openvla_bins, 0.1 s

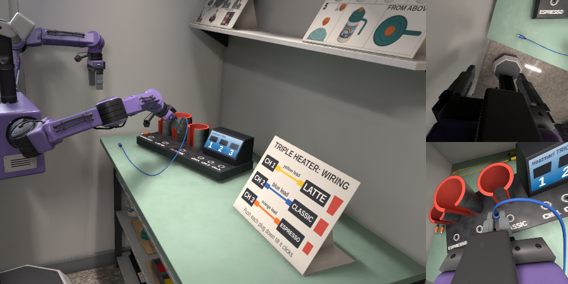R -161 -70 1806, 47 50 72, 58 44 -68, 14. L -572 -278 1926, -6 94 32, 57 30 -76, 94. Base. Camera 688, 6 -94 -32

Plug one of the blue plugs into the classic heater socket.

128 137 130 126 127 126 0 128 128 128 128 128 128 255 128 128 128
